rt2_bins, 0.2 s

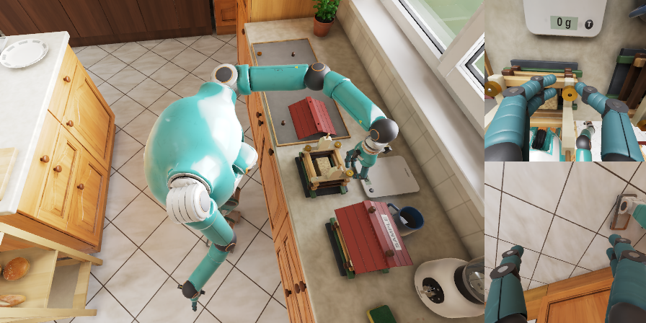R 3 -436 414, 1 1 -100, 0 100 1, 126, tips 0 -75 146, 12 74 147, -12 74 147. L 551 34 1031, -1 0 -100, 31 -95 0, 28, tips 0 24 146, 12 -22 147, -12 -21 146. Base. Camera 234 -480 1866, -9 49 -86, 98 18 0

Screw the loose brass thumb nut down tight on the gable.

0 128 128 128 128 128 128 0 128 128 128 128 128 128 128 128 128 119 125 128 128 128 129 201 128 128 128 128 128 128 128 128 128 128 128 128
